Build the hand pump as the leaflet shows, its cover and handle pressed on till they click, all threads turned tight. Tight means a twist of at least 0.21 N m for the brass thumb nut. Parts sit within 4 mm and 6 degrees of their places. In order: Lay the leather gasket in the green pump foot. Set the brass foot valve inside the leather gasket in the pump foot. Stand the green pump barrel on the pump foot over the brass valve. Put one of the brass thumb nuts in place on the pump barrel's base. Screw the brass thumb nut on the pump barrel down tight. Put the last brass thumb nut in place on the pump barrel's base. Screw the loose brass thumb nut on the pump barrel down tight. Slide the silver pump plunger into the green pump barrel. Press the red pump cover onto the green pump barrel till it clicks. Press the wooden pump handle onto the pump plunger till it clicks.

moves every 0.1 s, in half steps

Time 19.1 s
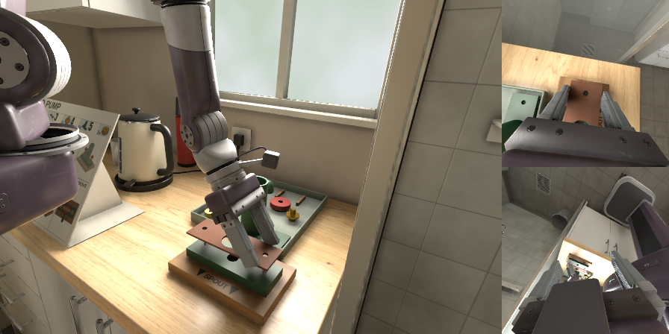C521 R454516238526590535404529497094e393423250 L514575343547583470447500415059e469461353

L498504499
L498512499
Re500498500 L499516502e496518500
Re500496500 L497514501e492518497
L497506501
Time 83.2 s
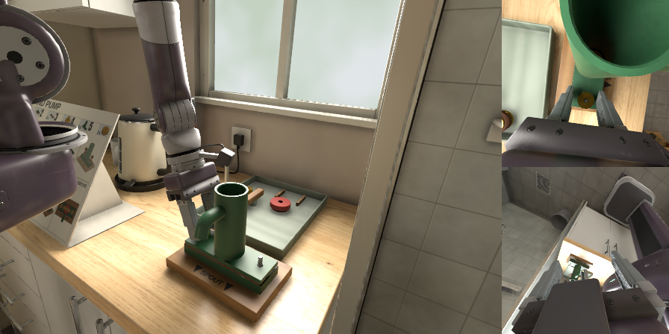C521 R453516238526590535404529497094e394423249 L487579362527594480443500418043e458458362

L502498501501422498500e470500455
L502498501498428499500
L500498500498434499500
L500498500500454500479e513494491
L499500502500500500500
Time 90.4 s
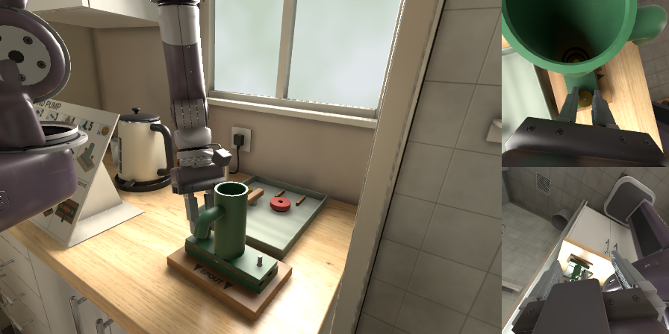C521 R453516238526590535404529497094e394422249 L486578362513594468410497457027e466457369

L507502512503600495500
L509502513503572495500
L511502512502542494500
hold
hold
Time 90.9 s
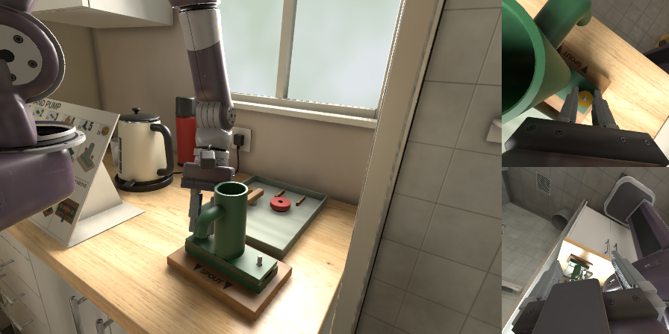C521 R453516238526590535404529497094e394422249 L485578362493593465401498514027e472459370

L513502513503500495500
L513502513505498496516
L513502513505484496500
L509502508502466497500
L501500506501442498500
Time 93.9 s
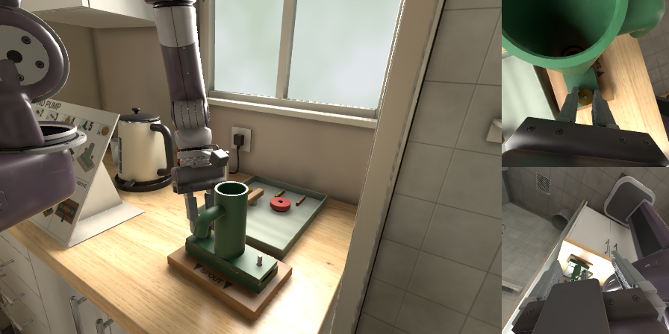C521 R453516238526590535404529497094e394422249 L486579363515594470412500453028e465458369

L506500506499592497492
L506500506500568496500
L507500507503540495500
hold
hold
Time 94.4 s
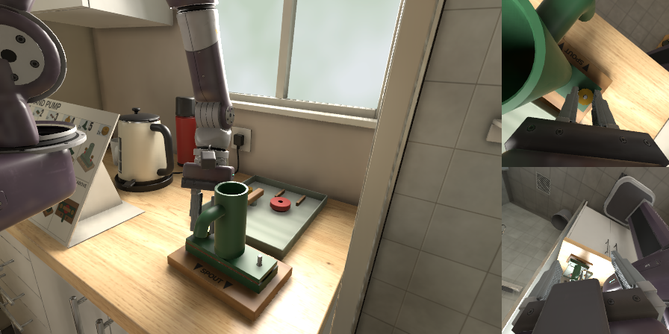C521 R453516238526590535404529497094e394422249 L485579363495594466401499511027e471459370

hold
L508500505501486498516
L508500505501464498500
L506500502499440497500
L500498500501420498500
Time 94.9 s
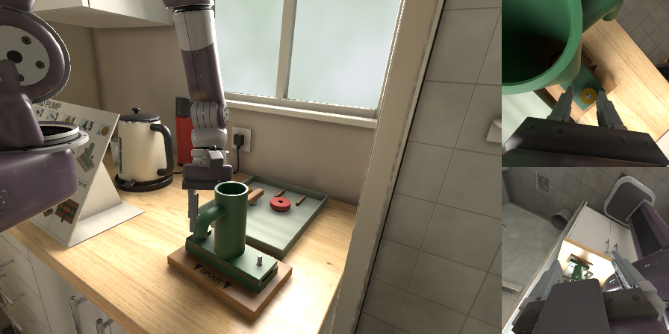C521 R454516238526590535404529497094e394422249 L487579364505594466401499485043e468459370

L498496499501412498500
L498496499501414498500
L498498499501430498500
L498498499500454500479
L500498500500498500500
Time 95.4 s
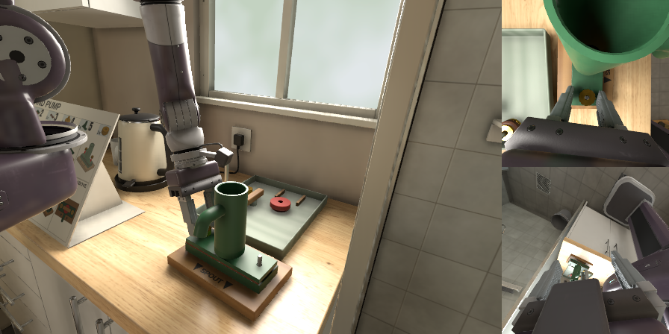C521 R453516238526590535404529497094e394422249 L487579364525594477431500428043e459458365

L501500498500542500500
L505500503501582498500
L504500505501604498500
L505500508501594498500e539508513
L505500508501570498500e526508500
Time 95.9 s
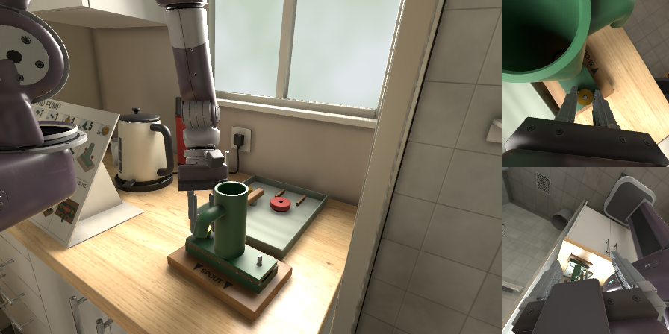C521 R453516238526590535404529497094e394422249 L485579363505594465401499483030e468458370

L507500507504540498500
L507500504504514498490
hold
hold
hold
hold
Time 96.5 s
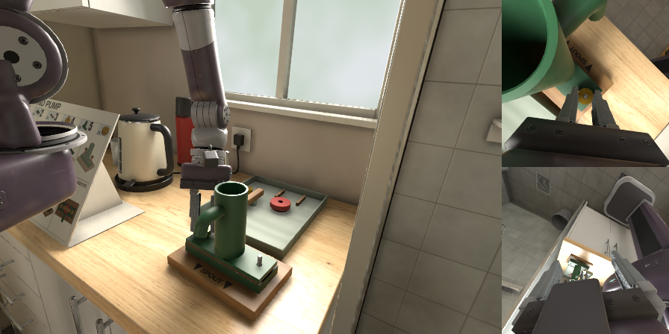C521 R453516238526590535404529497094e394423249 L485579363499594466400499500028e470459370

L507500504501500498511
hold
hold
L500498500
L499488502
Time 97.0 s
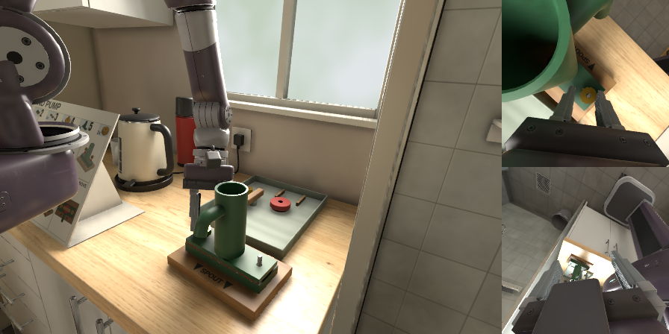C521 R454516238526590535404529497094e394423249 L487579364499594466400500500039e470459370

L497472505
L485454519500496500500
L465440540498490499500
L447436564498480499500
L434442581497470501500
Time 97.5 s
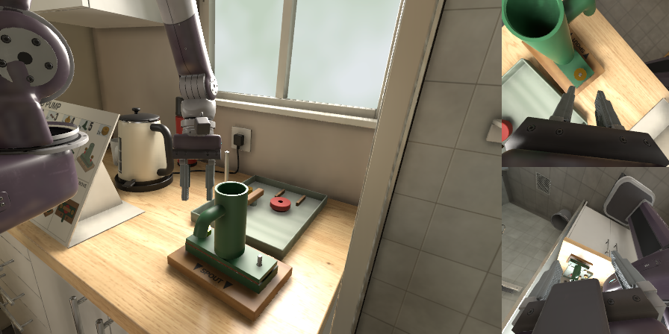C521 R454516238526590535404529497094e394423249 L479565375505594465401501489039e460450371

L439458596496462502500
L458480611494458501500
L480500620496454500503
L500516623496450500500
L520526622496448500500
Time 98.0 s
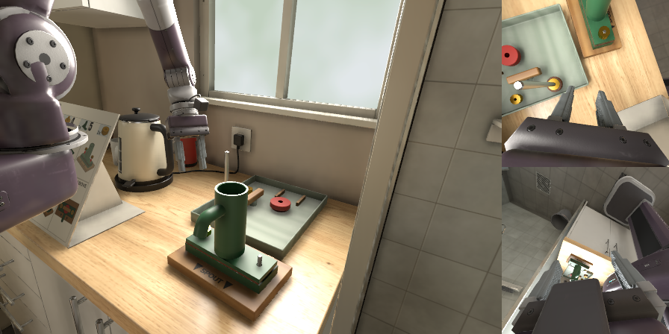C521 R453516238526590535404529497094e394423249 L473562403519592465412500453042e449453386

L541532618498448499500
L558534610499450497500
L573534601499452497500
L583532589500458496500
L586530576500466496500
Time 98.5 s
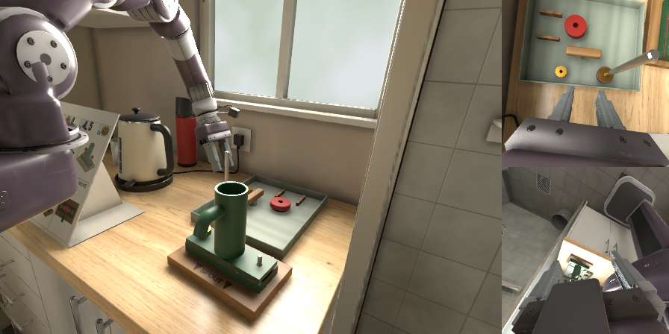C521 R454516238526590535404529497094e394423249 L492572434535590475443499418042e454470401

L574526559502474497500
L552518541502482497500
L531510522502490497500
L513502509
hold
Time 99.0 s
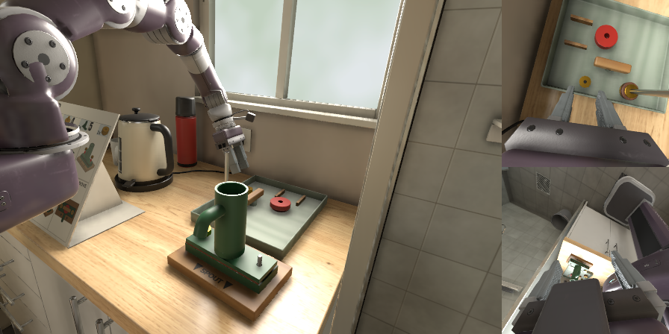C521 R454516238526590535404529497094e394423249 L502575442538590479452500412042e459480405

hold
L499500497
hold
hold
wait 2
L504512493
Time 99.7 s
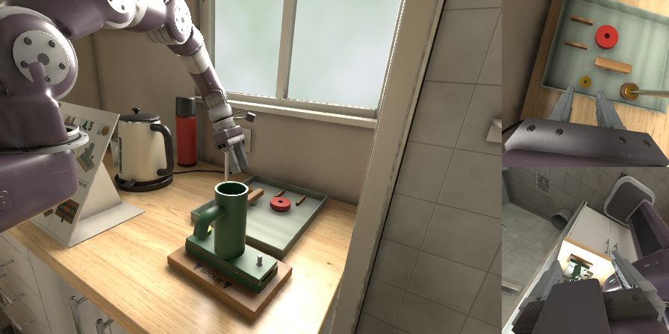C521 R454516238526590535404529497094e394423249 L502576442539590479452500412042e459480405

L513528491
L519540489
L520546487
L520548487
L518542487
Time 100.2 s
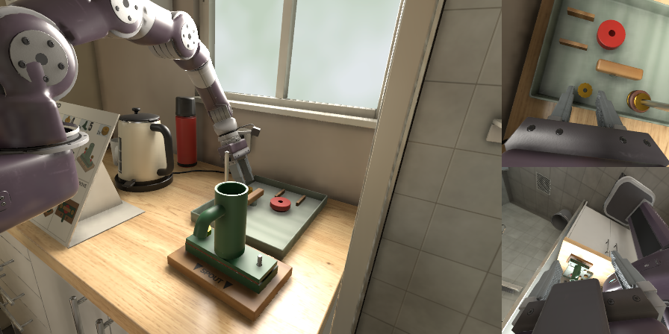C521 R454516238526590535404529497094e394423249 L507587439538590479452500412042e463488405

L513530491
L509518494
hold
hold
hold
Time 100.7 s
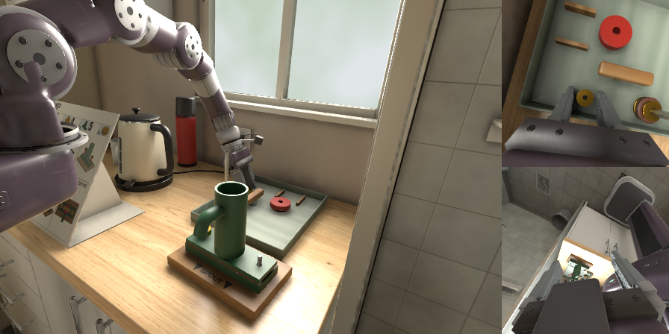C521 R453516238526590535404529497094e394423249 L509591438538590479452500412042e465492405

L499500497500500500460
hold
hold
hold
L500498500
L501482498
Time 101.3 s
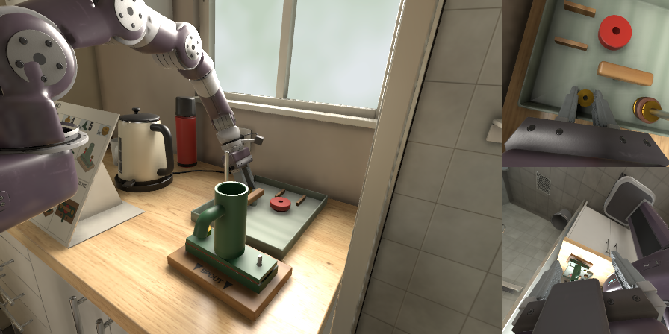C521 R454516238526590535404529497094e394423249 L509591438538590479452500412029e465492405

L507464500500496500500
L531450503500478500500
L556446505500456500500
L566450504500440500500
L565458499501430498500
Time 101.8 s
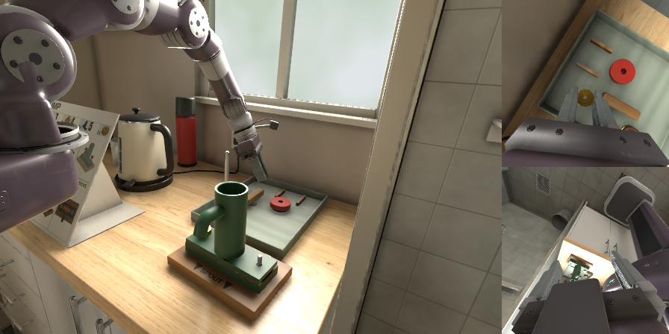C521 R454516238526590535404529497094e394423249 L521579439543590494486500401029e469481400

L553466484501428498500
L538470470501426498500
L524472458501426498500
L513476454500430500500
L504484460498444499500
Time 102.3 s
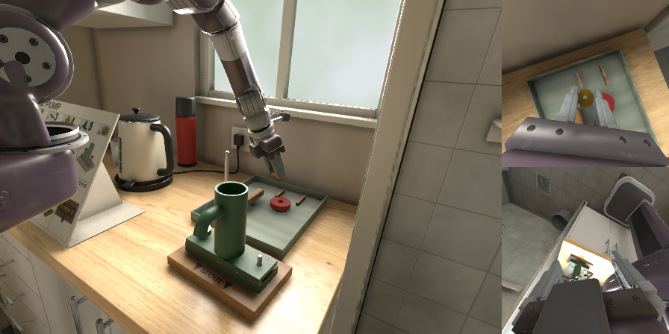C521 R454516238526590535404529497094e394423249 L529572430538590523551500414029e477467387

L503490469498460499500
L502492475500466500500
L502492475500466500500
L499492468500460500500
L494490458500452500500
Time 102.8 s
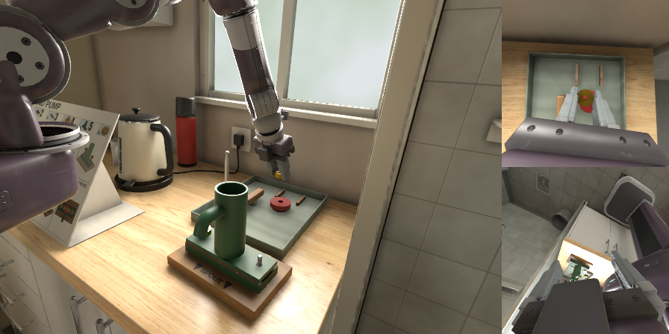C521 R454516238526590535404529496094e394423249 L530571423529590533576500435029e485460381

L492488450499446502500
L491484435500438500500
L492484419500434500500
L495480400498450499500
L497478386498472499500
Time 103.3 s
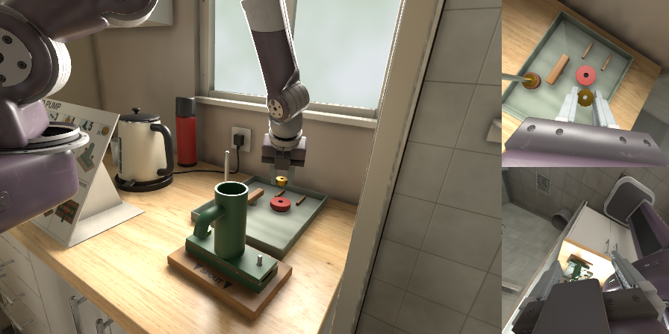C521 R454516238526590535404529497094e394423249 L528567401507590543599500484029e492455364

L497476382
L500476381
L501476380
L501476380
L500478381
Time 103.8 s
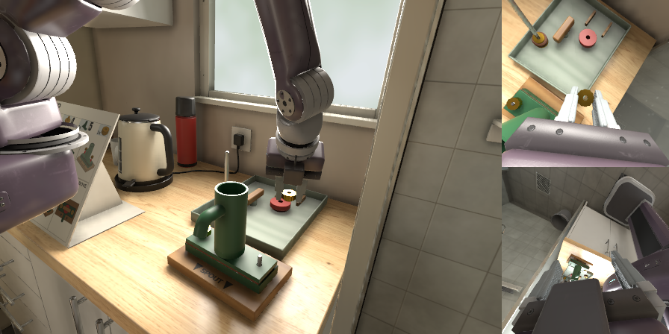C521 R454516238526590535404529497094e394423249 L527560369506589544599500487029e492448343

L494484382
L478500386
L460518396
L442540423
L435554449496500500500
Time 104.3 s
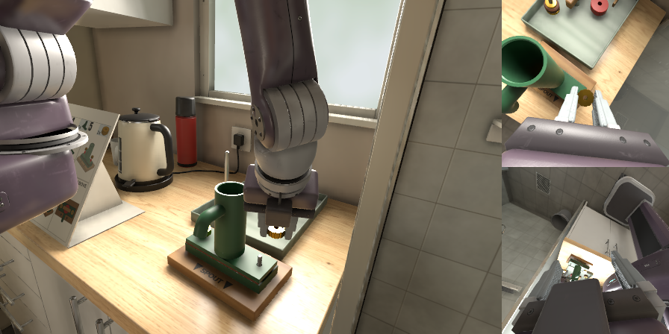C521 R454516238526590535404529497094e393423249 L516565343506589545599500487029e490448324

L445550472
L460536489
L481518497
L494504498
hold
hold
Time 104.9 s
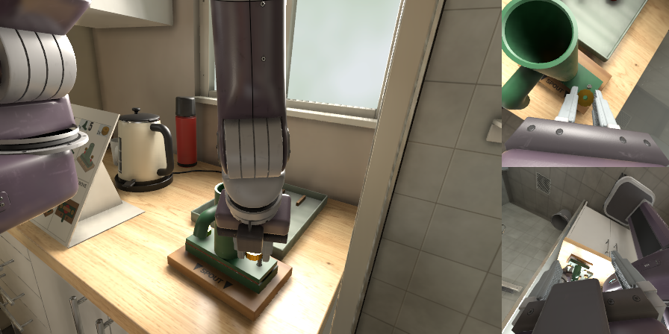C521 R454516238526590535404529497094e393423249 L510572341506590543599500487029e492452320

hold
hold
L498496503
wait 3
L505500515
L512502526
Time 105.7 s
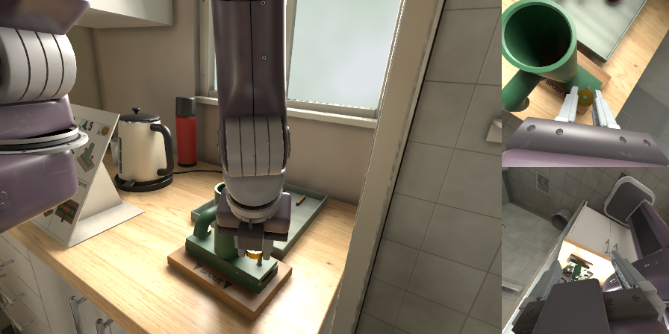C521 R454516238526590535404529497094e394423249 L510572342506590543599500487029e492452321

L512506526
L508510517
L503506507
hold
hold
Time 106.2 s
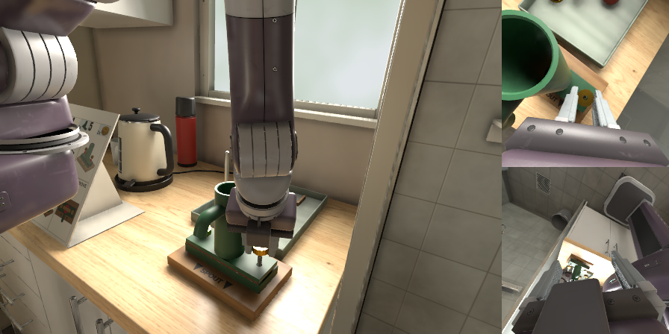C521 R454516238526590535404529497094e394423249 L513574346506590543599500487029e494454324

hold
hold
L497500501
L497502501
L498506499
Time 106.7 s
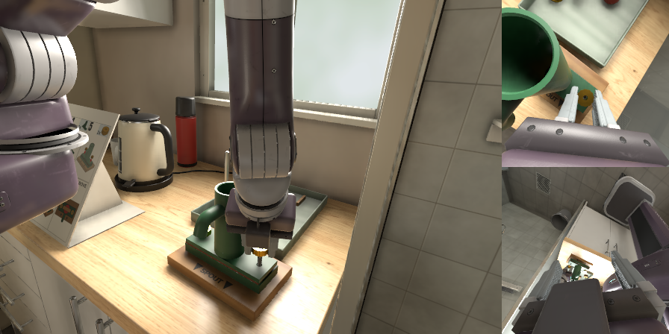C521 R454516238526590535404529497094e394423249 L512574346506590543599500487029e494455324

L500510500
L499512502
L497514501
L497518501
L497514501
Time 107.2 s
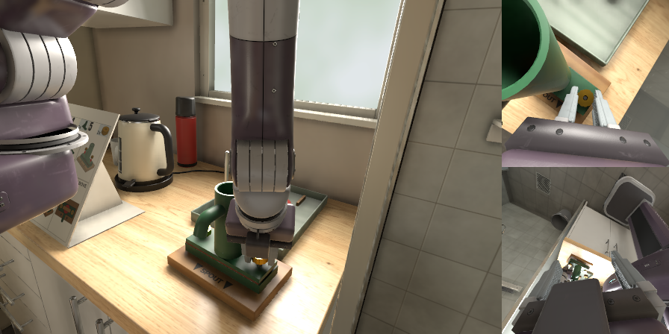C521 R454516238526590535404529497094e394423249 L513579346506590543599500487029e497458323

L497506501
hold
hold
hold
L497504501500500500510
hold
